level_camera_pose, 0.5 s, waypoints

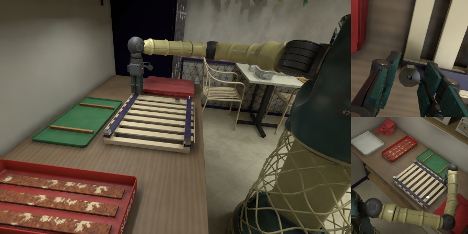R -185 393 998, 0 100 1, -16 1 -99, 36. Base. Camera 457, 4 49 87, 100 -8 0
R454598500500600501484501401036 B500500500

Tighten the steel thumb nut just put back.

R454598500500600501480501402019
